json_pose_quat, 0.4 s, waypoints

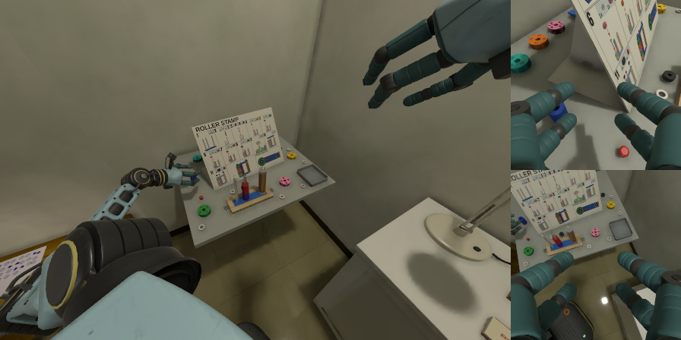R 447 75 532, 42 50 -75, 76 -65 0, 42, tips 19 -29 131, 19 29 131, -19 29 131, -19 -28 131. L 351 609 112, 85 10 -52, 12 -99 1, 40, tips 19 28 131, 19 -28 131, -19 -28 131, -19 28 131. Base. Head 40 41. Camera 115 56 606, 57 49 -66, 65 -76 0
{"right": {"position": [0.447, 0.075, 0.532], "rotation": [0.148, -0.851, -0.392, -0.317], "gripper": 0.042, "thumb": [0.019, -0.029, 0.131], "index": [0.019, 0.029, 0.131], "middle": [-0.019, 0.029, 0.131], "ring": [-0.019, -0.028, 0.131]}, "left": {"position": [0.351, 0.609, 0.112], "rotation": [0.025, -0.870, -0.055, -0.490], "gripper": 0.040, "thumb": [0.019, 0.028, 0.131], "index": [0.019, -0.028, 0.131], "middle": [-0.019, -0.028, 0.131], "ring": [-0.019, 0.028, 0.131]}, "base": [0.000, 0.000, 0.000], "head": [0.706, 0.720]}

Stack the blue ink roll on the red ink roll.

{"right": {"middle": [-0.019, 0.028, 0.131], "ring": [-0.019, -0.029, 0.131]}, "left": {"position": [0.381, 0.678, 0.097], "rotation": [0.072, -0.873, -0.137, -0.463]}}
